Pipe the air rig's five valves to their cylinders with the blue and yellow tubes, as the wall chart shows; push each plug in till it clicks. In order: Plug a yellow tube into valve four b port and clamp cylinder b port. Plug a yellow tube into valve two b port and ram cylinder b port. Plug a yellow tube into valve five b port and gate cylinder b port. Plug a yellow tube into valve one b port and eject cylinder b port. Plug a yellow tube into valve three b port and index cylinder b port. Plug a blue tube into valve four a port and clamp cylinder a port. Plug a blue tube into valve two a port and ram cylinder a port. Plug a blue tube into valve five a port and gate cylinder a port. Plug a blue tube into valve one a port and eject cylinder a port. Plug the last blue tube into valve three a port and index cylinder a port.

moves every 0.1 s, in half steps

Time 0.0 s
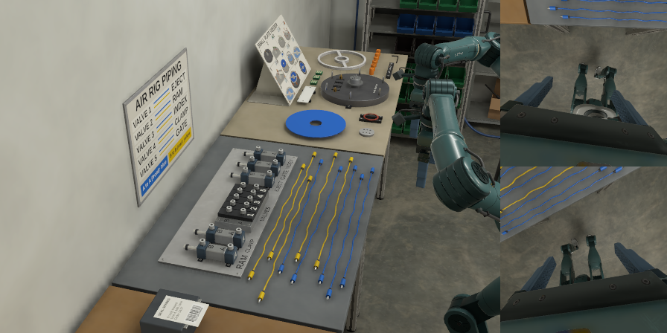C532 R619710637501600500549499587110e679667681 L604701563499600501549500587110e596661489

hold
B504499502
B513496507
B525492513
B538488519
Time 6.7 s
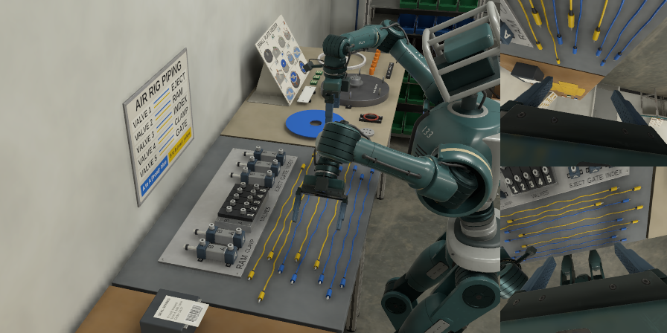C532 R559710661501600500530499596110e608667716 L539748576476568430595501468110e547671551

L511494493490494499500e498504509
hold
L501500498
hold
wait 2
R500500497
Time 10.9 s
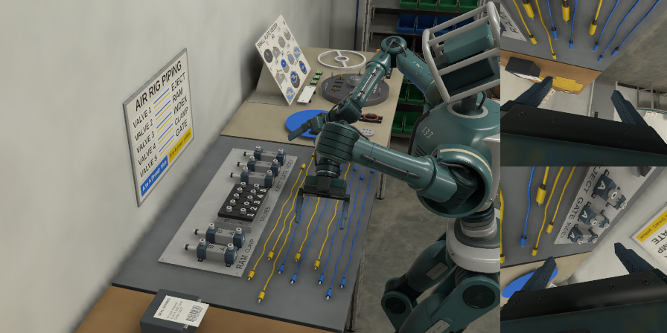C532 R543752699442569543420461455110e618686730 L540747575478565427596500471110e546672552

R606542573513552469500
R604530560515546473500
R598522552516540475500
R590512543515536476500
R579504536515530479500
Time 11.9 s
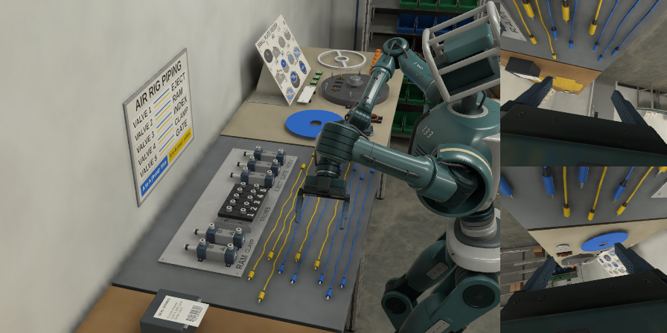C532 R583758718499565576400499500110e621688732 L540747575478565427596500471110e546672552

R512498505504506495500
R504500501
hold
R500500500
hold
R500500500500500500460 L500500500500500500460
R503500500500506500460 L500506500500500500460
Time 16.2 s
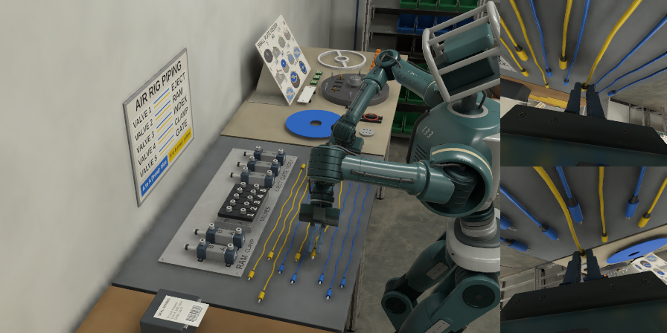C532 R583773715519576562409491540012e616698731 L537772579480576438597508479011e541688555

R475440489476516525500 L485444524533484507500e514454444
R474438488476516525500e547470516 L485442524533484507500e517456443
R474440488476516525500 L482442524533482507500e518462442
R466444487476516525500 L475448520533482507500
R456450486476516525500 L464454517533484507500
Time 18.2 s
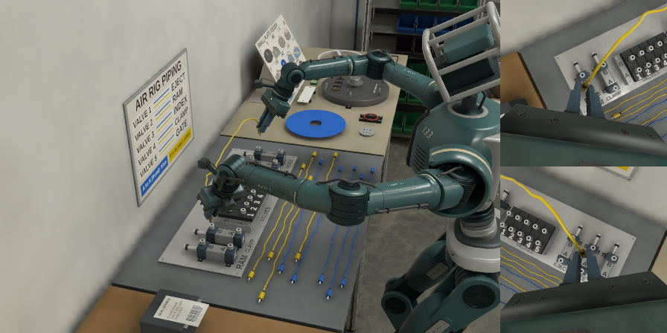C532 R502740696450586489467493594012e603694723 L465740581466586539582507557011e548691519

R404486455479518524500 L421486509530488508500
R419492431485518521500 L444494528526496506500
R444502412488516514500e458502454 L472502548517502504500
R467510398492512509500e461494453 L502510562510510503500e489508525
R482516395499510504500 L522514569504514501500
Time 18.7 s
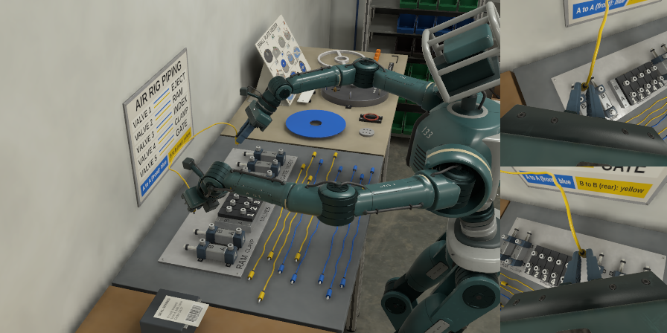C532 R486740675437577487481500598012e591696711 L456740592463577553582500557011e544697528

R492518393500510503500 L533516573500516500500
R496522397500510500500 L534522571500518500500
R506538413500508500500 L531536559500516500500
R513554435e484510473 L526550538500510500500
R516564463500502500500 L520558517
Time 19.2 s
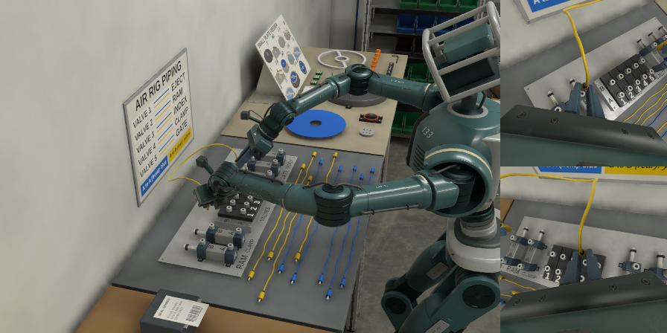C532 R486749653436576492487500599012e584697699 L464749606470577557589500546011e542701532

R515560486 L512558505
R508550497 L504548498
R504536501 L501534498
R502520501 L500518500
R500506500
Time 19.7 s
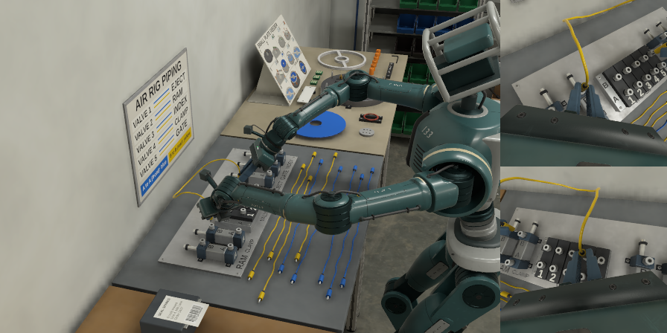C532 R488759652436576492488500599012e583702699 L465759606470577557589500546011e543706532

hold
hold
hold
L500500500
hold
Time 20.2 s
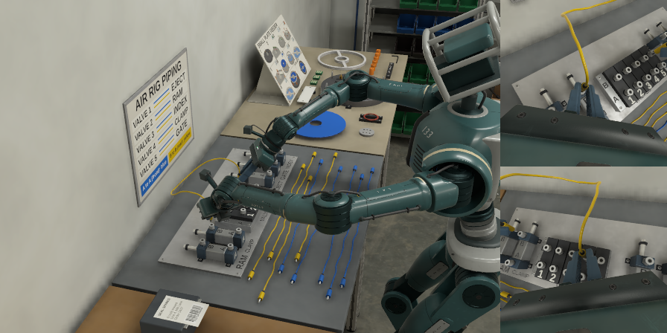C532 R488759652436576492488500599012e583702699 L465759606470577557589500546011e543706532

hold
hold
hold
hold
hold
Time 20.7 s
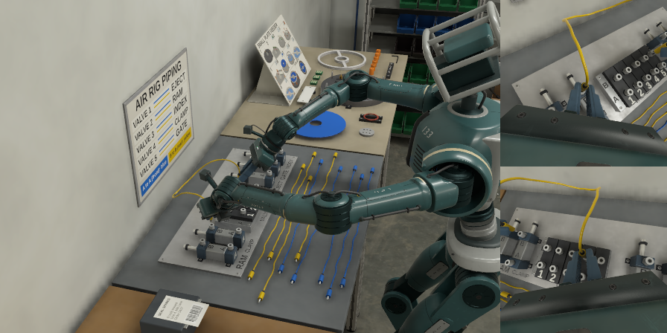C532 R488759652436576492488500599012e583702699 L465759606470577557589500546011e543706532

hold
hold
R500512500 L501506498e501494498
R499524502 L503512500503500500500
R500524500 L503512500
R500514500 L503512500
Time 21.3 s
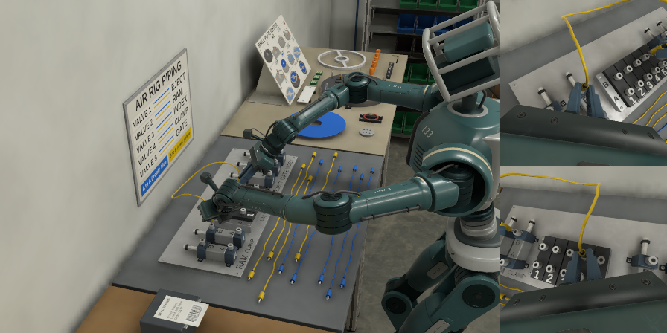C532 R488763652436576492488500599012e583704699 L466761606470576558589499546011e543707531

R500512500 L500510500
R500516500 L500516500
R500524500 L500524500
R503532500 L503532500
R503536500 L503536500
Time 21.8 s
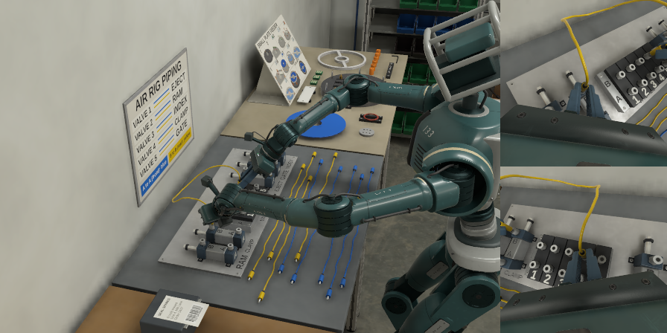C532 R488765652434575492488500599012e583706698 L466763606469575559588500547011e543709531

R503540500 L503540500
R503540500 L503542500
R503538500 L504536498
L503538500494502495500
R503536500 L503536500
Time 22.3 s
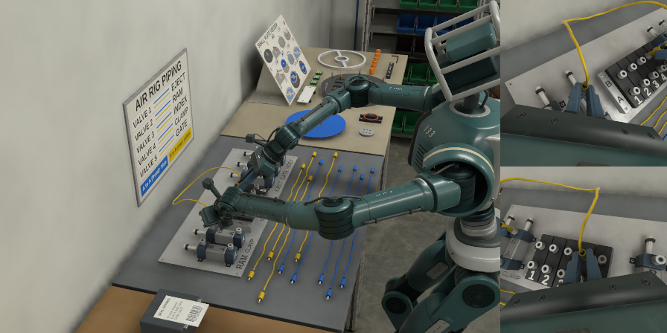C532 R488766652433574492488500599012e583707698 L466765606468574559588501547011e543710531

R503528500e497500495 L503528500
R502520501e498494496 L503520500
R503518500 L503518500
hold
hold
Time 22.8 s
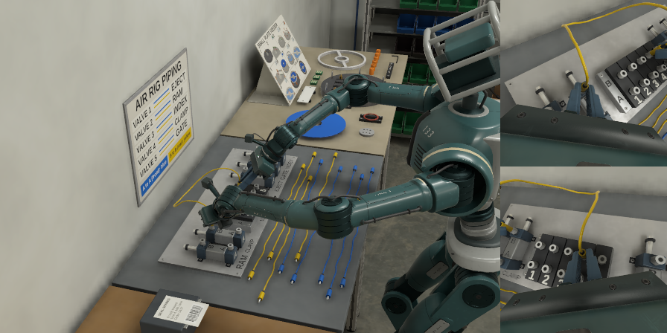C532 R488766652434575492487500599012e583706698 L466765606469575559589500547011e543709531

R502512501500500494510 L501510498495500496510
R502506501500500494507 L501504498495500496507
R499498502 L501502498
R501490498 L503492500
R510480501504496495500 L505480494493504499500
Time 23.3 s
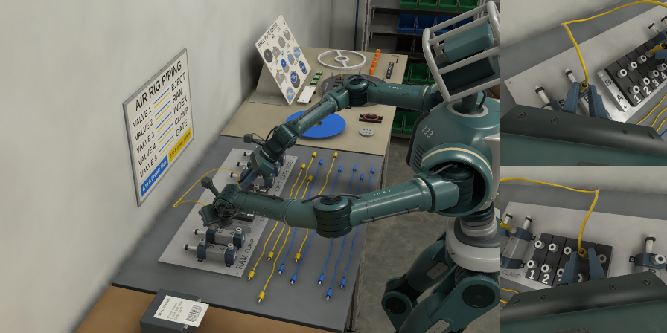C532 R488766652436577492487500599019e583705698 L466764606470577557589500546018e543709532

R517466504509492489500 L507466485487506500500
R528450511514488483500 L515452479479508497500
R541448517518486479500 L524448475471510497500e499446502
R548456528521484476500 L528454479469512497500e502446504
R553472537522482474500 L534472482469514497500e502452507
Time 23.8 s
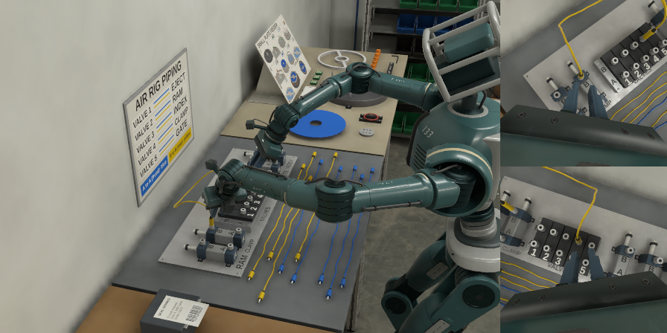C532 R498755657451587497474489596019e584696701 L472753601476588541592508537018e543698531

R554488544521482473500 L540488484467514495500
R558498549522482474500e516472519 L541496485467512495500
R559502551522482474500 L544502488467512495500
R558502552522482474500 L544502488469512497500
R558502552522482471500 L543500487469512497500
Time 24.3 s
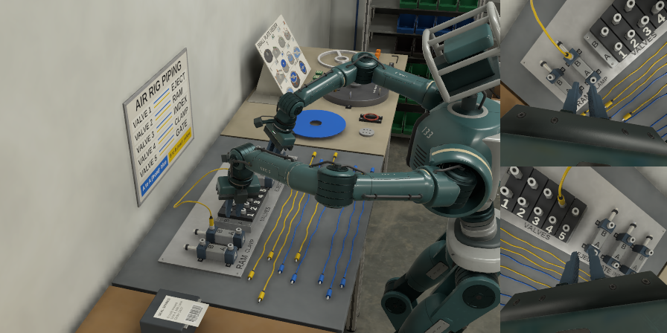C532 R513754670472596509455479587019e589690706 L483752597482597515596515523018e543689533

R557500554522484474500 L541500485467514495500
R558500552522484474500 L542500488467514495500
R559502554522482474500 L542500488467512495500
R558500552522482474500e514482512 L542498488469512497500e500474524
R557498554522482474500e515478510 L541498485469512497500
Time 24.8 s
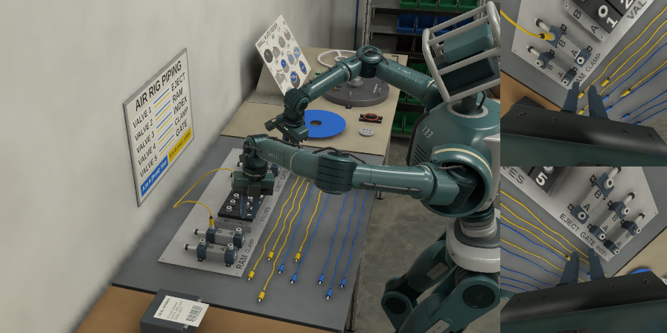C532 R529753683493596525436476573019e593686711 L494751593484598488598517507018e544683538

R556498551522484474500 L543498487467512495500
R558498552522484474500 L542498488467512495500
R557498554522482474500 L542496488467514495500
R557498554522482474500 L540496487469514497500
R558502555522484474500 L543502487469512497500
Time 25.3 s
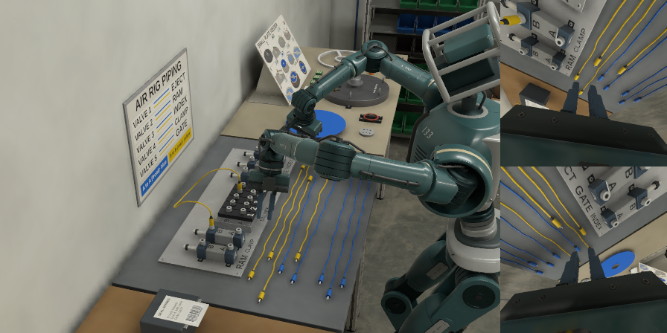C532 R544753697509589544420480557019e598683714 L505751590484591462599514491018e544679545

R561508558522484474500 L544510488466512497500e500488537
R563520562522482474500 L547520488466512497500e499494541
R566530564522482474500 L550528488469512497500e497504540
R569542567522484474500 L554542486470512495500e495516540
R569548567521486476500 L553550487470512495500
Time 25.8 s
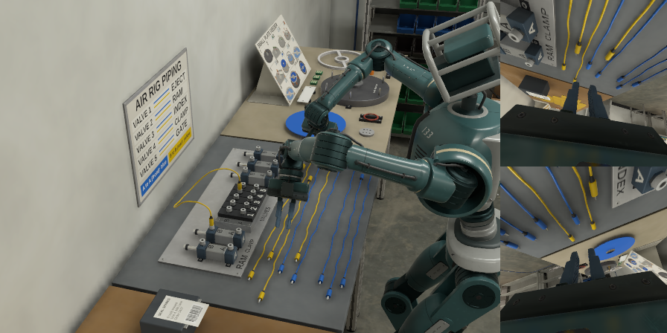C532 R562760714520575562409491540019e603684720 L518758586480576439597506477018e544679555

R566550564518486479500e517518520 L550552490471510497500
R558548558516486482500e515516516 L545548491476508498500
R546548545513490485500 L536548492483508498500
R531548529509494489500e502534510 L525548495489506498500
R517542514505496494500e501536508 L513542498493502499500
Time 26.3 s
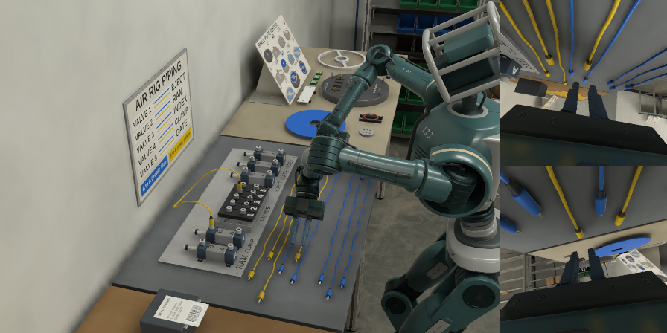C532 R574773725523565572405500531019e607690724 L527771584477565428595500470018e542687565

R508532507e500530506 L506532500
R502518501e500518503 L501518498
L500508500
hold
hold
hold
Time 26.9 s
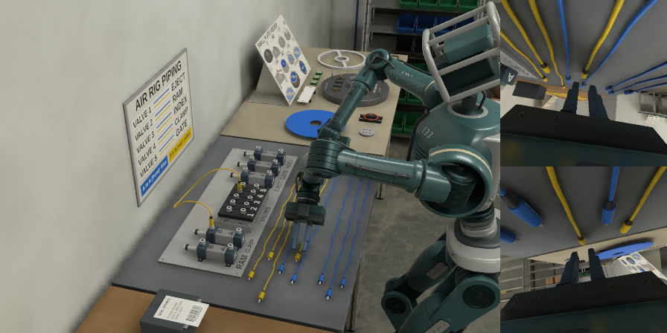C532 R575776726523564573405500530019e607695725 L528775584477564427595500470018e542691567

R497512500 L496510502
R496522499 L492522503
R496526499 L493528502
R497524500 L496524502
R500520500 L500518500
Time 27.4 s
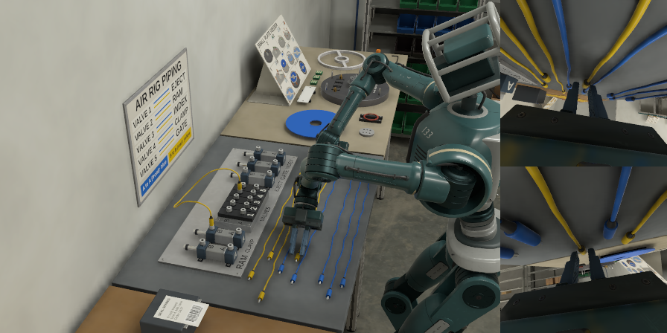C532 R574782726524564573405500531019e605698724 L526780585477564427595500470018e542695568

R500514500 L500514500
L500508500
R500502500
hold
R500502500500500500482 L500506500501502498481
hold
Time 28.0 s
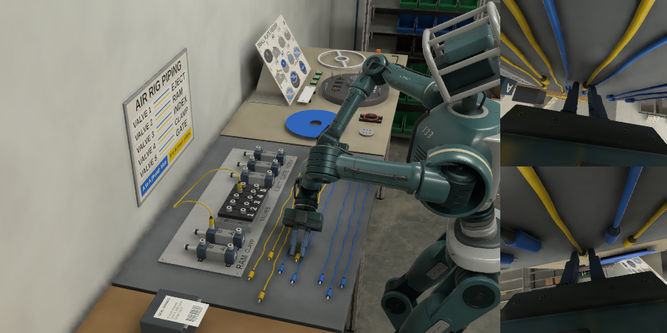C532 R574783726523564573405500530018e604699724 L527781584477564427595499470014e542696569

L497504500502500501500
hold
hold
hold
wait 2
R493490499495502506500 L492494506509498502500
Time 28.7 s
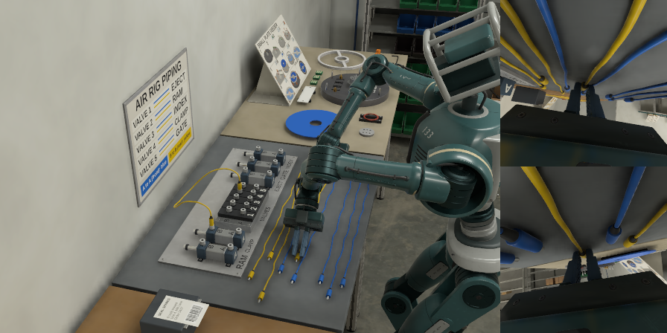C532 R574783726523564573405500531012e604699724 L527781584477564426595499470011e542696569

R487474497490506512500 L487480512517494504500
R482456493483512517500 L487460518526488506500e500458466
R478444489479516521500 L489446522530484508500e502450457
R476440488476516525500 L486440525533484507500e505452451
R475438486475516526500 L485442524534482506500e506460447
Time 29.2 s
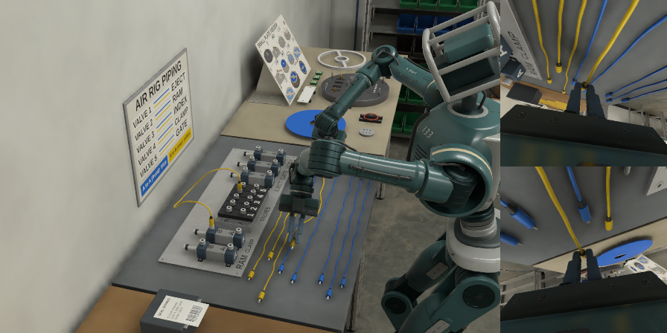C532 R569771724518578560409490541012e613692729 L524770589480578441598510481011e542686559

R474436488475518526500 L483440523534482506500e509462447
R471438488475518526500 L480442523533482507500e510466451
R465444486476516525500 L475448520533484507500
R457450482476516525500 L467452514533482507500
R446458477474518525500 L456460505534482506500
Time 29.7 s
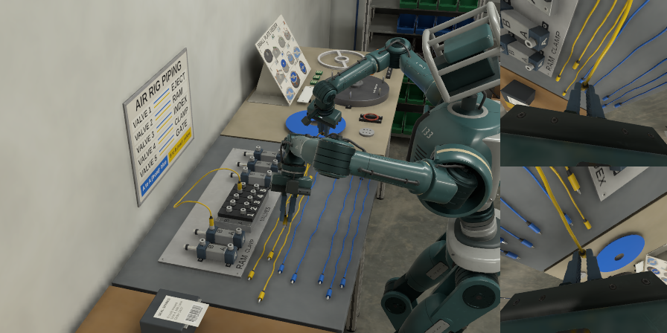C532 R560756720506592539421481558012e622687732 L518756595483592465598519501011e544678546

R437464475475518526500 L446468499536484507500
R425472470475516526500e482492490 L434474491535484509500
R420480468475516526500 L425480486535482509500
R415482467476516525500 L421486482533482507500
R414484468476516525500 L421486482533484507500e507516461
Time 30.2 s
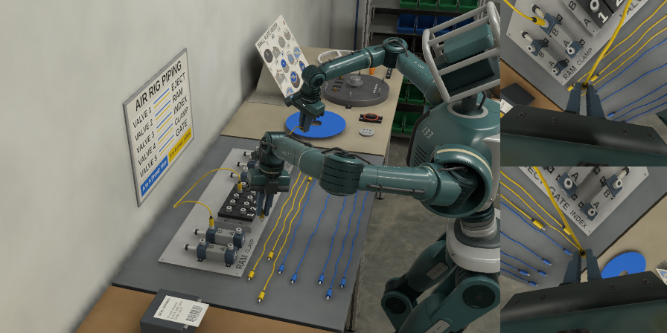C532 R541749712488598517436479574012e617687730 L500749592481598493595520523011e546681531

R412484467477518527500 L422484481535484509500e508514462
R412482467477518527500 L420482479535484509500
R414482468475516526500 L419482481535482509500
R414482468475516526500 L419482481535482509500
R412480467475518526500 L419482481535482509500
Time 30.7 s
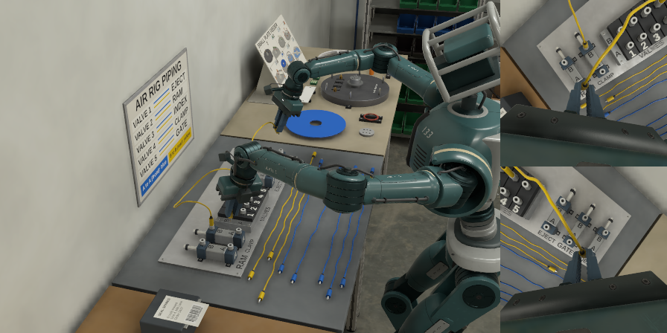C532 R517744704467594499454484587012e608690725 L479744587473594520589516544011e547687524

R412480467477516527500e467510477 L420482479533482507500
R412480467477516527500e468510475 L419482478533482507500
R415480464477518527500e465512473 L421480482533484507500
R416484447476518525500e461516466 L427484487533486507500
R421488430480516523500e459512459 L437488491529490506500
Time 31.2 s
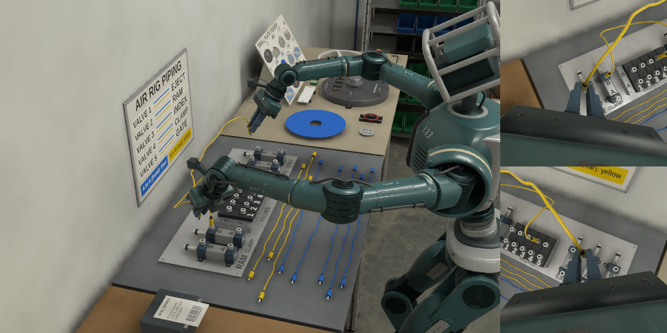C532 R494739694445583487471495596012e598693717 L458739583464583543580504559011e545694525

R438496410486514517500e454504453 L460496497522498505500
R458504398492512509500e461498451 L484502507512504505500
R473508390498508506500e462492446 L500508513506508502500
R481512387500506503500e460490439 L510512516502512501500
R486514390500506500500 L514514517500512500500
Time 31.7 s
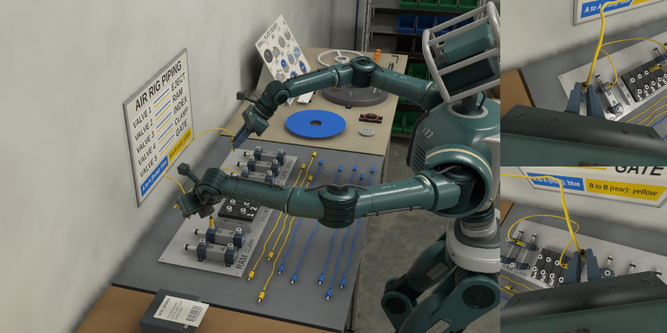C532 R483740668437577488481500598012e587692704 L454740584464576553583500556011e544699528

R486514390500508500500 L516512519500512500500
R486514390500508500500 L516514519500514500500
R487518392500506500500e468504420 L517516517500512500500
R499536409500504500500e480506438 L516532511500510500500
R511554435500504500500 L516548506500508500500
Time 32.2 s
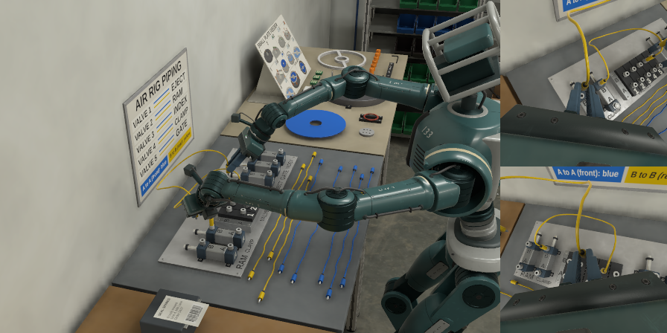C532 R480745640436577491487500599012e578693684 L458745589469576557588500547011e544701528

R515564468 L514560502
R512564486 L508558499
R508552497 L504546498e501518498
R503538500 L501534498e496508505
R500518500 L500520500
